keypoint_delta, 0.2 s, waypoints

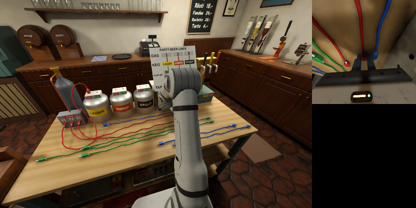R 167 581 659, 48 86 16, -30 0 95, 16. Base. Camera 1397, 0 60 80, 100 0 0

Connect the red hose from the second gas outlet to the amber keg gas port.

R500502501495500516504500487 B500500500
